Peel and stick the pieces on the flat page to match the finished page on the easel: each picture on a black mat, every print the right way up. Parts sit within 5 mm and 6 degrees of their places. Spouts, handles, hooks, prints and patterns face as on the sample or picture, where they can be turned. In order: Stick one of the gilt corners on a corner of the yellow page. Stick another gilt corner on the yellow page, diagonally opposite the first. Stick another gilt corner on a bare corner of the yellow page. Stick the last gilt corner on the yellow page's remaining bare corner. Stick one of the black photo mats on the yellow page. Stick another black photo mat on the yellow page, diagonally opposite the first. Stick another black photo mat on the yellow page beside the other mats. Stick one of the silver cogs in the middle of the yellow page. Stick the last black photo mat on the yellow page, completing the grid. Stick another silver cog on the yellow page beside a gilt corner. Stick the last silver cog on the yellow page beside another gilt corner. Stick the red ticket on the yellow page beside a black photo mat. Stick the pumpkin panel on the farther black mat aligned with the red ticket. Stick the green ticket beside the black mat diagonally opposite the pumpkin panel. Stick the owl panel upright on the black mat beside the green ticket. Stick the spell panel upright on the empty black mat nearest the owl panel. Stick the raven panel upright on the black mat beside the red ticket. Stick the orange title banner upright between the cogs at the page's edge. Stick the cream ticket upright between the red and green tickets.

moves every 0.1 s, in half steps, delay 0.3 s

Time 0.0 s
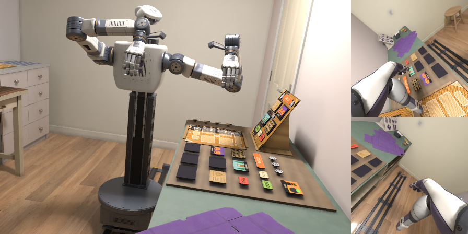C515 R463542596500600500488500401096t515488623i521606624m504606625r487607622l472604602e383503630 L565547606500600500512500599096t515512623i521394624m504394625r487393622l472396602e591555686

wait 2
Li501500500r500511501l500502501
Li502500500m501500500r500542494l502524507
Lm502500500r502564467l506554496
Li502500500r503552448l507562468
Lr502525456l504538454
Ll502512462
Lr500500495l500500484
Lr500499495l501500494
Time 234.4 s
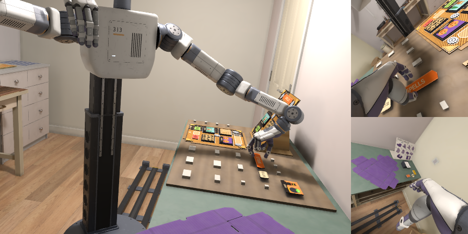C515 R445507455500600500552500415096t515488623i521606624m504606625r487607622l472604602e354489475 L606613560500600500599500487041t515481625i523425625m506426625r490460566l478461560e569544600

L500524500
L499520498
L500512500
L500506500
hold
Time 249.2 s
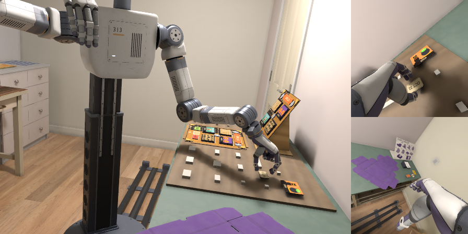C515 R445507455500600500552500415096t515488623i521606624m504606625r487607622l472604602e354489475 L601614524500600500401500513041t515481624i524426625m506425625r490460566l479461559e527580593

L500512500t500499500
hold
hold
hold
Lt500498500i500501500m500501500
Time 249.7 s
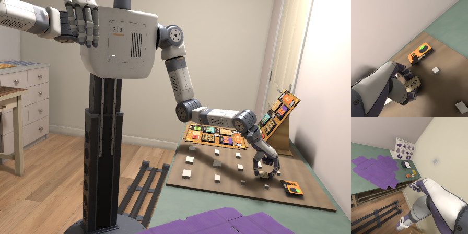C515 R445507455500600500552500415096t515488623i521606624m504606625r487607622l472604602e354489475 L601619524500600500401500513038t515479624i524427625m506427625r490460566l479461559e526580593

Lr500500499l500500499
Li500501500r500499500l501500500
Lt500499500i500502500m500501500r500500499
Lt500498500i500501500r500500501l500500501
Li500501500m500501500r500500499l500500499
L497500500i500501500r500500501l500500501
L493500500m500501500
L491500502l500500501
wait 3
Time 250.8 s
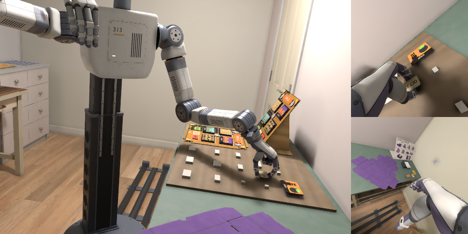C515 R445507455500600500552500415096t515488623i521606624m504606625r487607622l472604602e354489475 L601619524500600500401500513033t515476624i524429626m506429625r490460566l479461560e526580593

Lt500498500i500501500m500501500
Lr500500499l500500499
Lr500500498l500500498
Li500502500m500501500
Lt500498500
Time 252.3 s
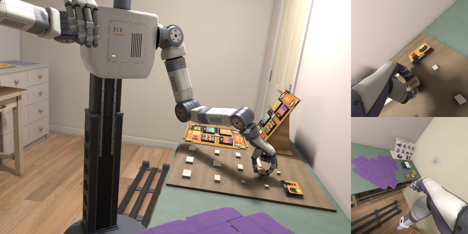C515 R445507454500600500552500415096t515488623i521606624m504606625r487607622l472604602e354489475 L599615526501600501402501518029t516475624i524431626m506431626r490460564l478461558e525581595

L458492590501566502500
L454498598501572502500e512456664
L452500599498574501500
L453498601498576501500
L453500601500574503500
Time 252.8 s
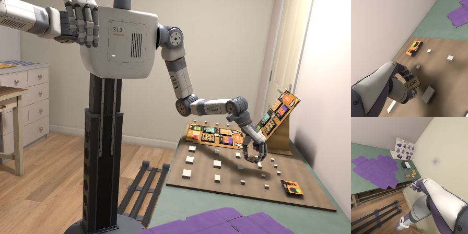C515 R445507455500600500552500415096t515488623i521606624m504606625r487607622l472604602e354489475 L591611543500600501418500558029t516475624i524431626m506431626r490460564l478461558e526580620

L453500601500574503500e517400622
L453500601500574503500e510400603
L455500599498574501500e504410582
L455500599500576500500e498422564
L455502599498574501500
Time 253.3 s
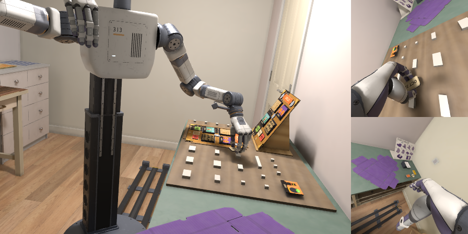C515 R445507455500600500552500415096t515488623i521606624m504606625r487607622l472604602e354489475 L579610567500600500468500595029t516475624i524431626m506431626r490460564l478461558e529560656

L455500599500574503500
L456502601501574502500
L455500602501576502500e472490519
L455502602501574502500e459514509
L453502601501574502500e456520505
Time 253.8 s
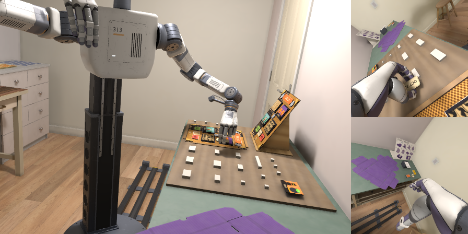C515 R445507455500600500552500415096t515488623i521606624m504606625r487607622l472604602e354489475 L568610591500600500530500595029t516475624i524431626m506431626r490460564l478461558e528543672

L453502603501576502500e458518504
L453502603501574502500e464506509
L455502602503574500500e476480518
L453502601503574500500
L455504597503570500500
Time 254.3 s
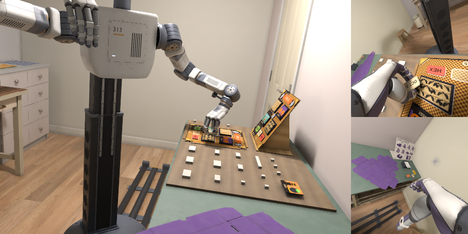C515 R445507455500600500552500415096t515488623i521606624m504606625r487607622l472604602e354489475 L557610615500600499581500559029t516475624i524431626m506431626r490460564l478461558e519543675

L461506587503564500500
L469514571503552500500e481478515
L474524555501542502500e476500505
L481532537501528502500e482512499
L490534523503516500500
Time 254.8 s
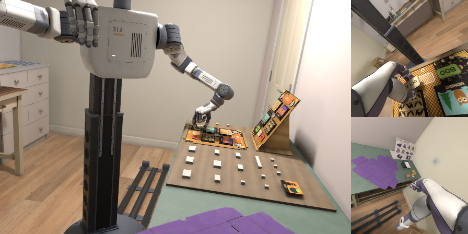C515 R445507455500600500552500415096t515488623i521606624m504606625r487607622l472604602e354489475 L546610637501600500600499505029t516475624i524431626m506431626r490460564l478461558e514534681

L496530511
L499524506500502500500
hold
L500504500
hold
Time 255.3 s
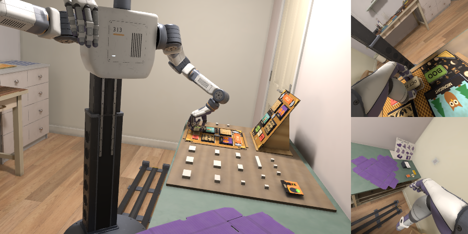C515 R445507455500600500552500415096t515488623i521606624m504606625r487607622l472604602e354489475 L543618644500600500599500488029t516475624i524431626m506431626r490460564l478461558e511535682

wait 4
L500504500
L501506502500498500500t500499500
Li500501500m500501500
Lt500501500i500499500m500499500
Lt500503500i500496500m500496500
hold
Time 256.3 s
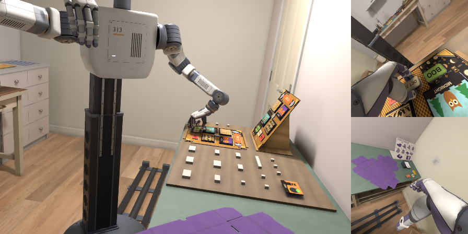C515 R445507455500600500552500415096t515488623i521606624m504606625r487607622l472604602e354489475 L543619644500600500599500488029t516475624i524431626m506431626r490460564l478461558e511536681

Li500497500
Lr500500501l500500501
hold
Li500501500m500501500
Lt500501500r500500501l501500501
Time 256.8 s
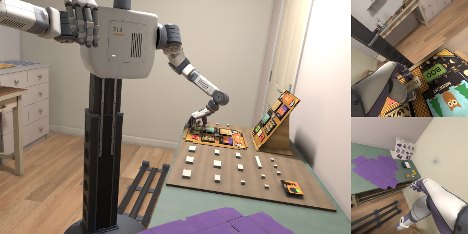C515 R445507455500600500552500415096t515488623i521606624m504606625r487607622l472604602e354489475 L543619645500600500599500488036t515478624i524427626m506427626r490460564l478461558e511536681

hold
L500494500
L497488500
L487486500502500506500
L476490498501500512500
L469496499502500516500
L469502499502500516500
L477508500
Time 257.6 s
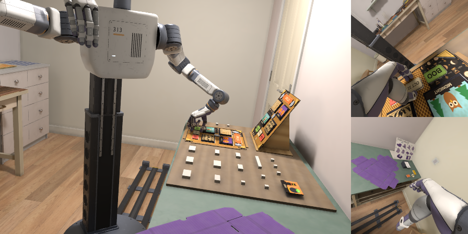C515 R445507455500600500552500415096t515488623i521606624m504606625r487607622l472604602e354489475 L542618645499600500599501489036t515479624i524428626m506428626r490460566l479461559e510535682

L489514498501500504500
L496512501
hold
Lt499500500
hold
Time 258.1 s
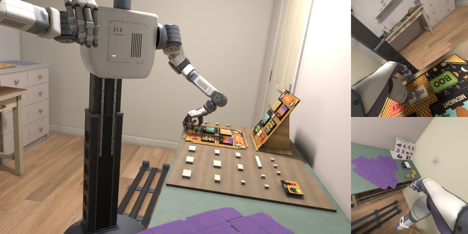C515 R445507455500600500552500415096t515488623i521606624m504606625r487607622l472604602e354489475 L536618644490599502599511488036t515479624i524428626m506428626r490460566l479461559e511536681

hold
L499502498t499499501
L498494497t499506501i500494500m500494500
L498480487t499520500i500482499m500482499
L497466477t499521499i500481499m500481499
L494452459499500498500t500514499
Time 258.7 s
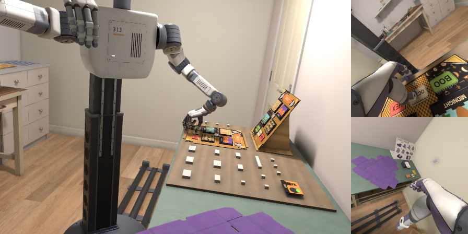C515 R445507455500600500552500415096t515488623i521606624m504606625r487607622l472604602e354489475 L536618644490599502599510489037t516479624i524428626m506428626r490460566l479461559e511536682

L491446442499500496500t500504500m500495500
L489440423500500493500
L490440410500500493500
L488440398498500494500
L486442395498500494500
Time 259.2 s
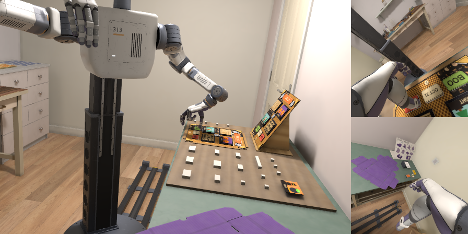C515 R445507455500600500552500415096t515488623i521606624m504606625r487607622l472604602e354489475 L534608635491600502599509489076t514499624i524408625m506408625r490460566l479461559e511535682

L485448398500500493500e567518469
L487456407500500493500e581502468
L490468427e572496473
L494480452498498497500
L496490475
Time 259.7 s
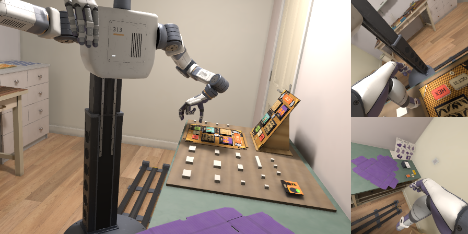C515 R445507455500600500552500415096t515488623i521606624m504606625r487607622l472604602e354489475 L531594611498600501599502488076t514498625i524408625m506408625r490460566l479461559e522539677

hold
hold
hold
hold
hold
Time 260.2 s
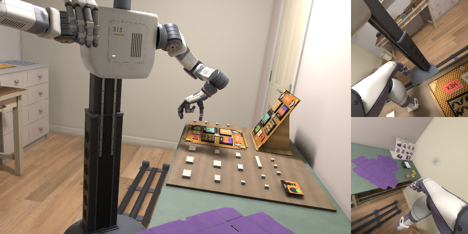C515 R445507455500600500552500415096t515488623i521606624m504606625r487607622l472604602e354489475 L530590602500600500599500489076t514498625i524408625m506408625r490460566l479461559e532539672

hold
hold
hold
hold
hold
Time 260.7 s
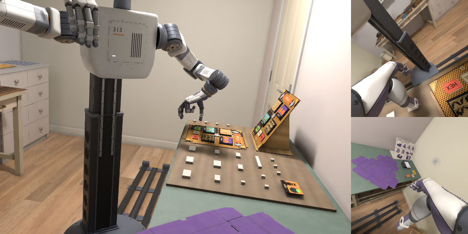C515 R445507455500600500552500415096t515488623i521606624m504606625r487607622l472604602e354489475 L530590602500600500599500489076t514498625i524408625m506408625r490460566l479461559e532539672

hold
hold
hold
hold
hold
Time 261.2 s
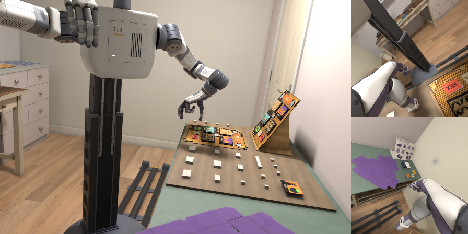C515 R445507455500600500552500415096t515488623i521606624m504606625r487607622l472604602e354489475 L530590602500600500599500489076t514498625i524408625m506408625r490460566l479461559e532539672

done
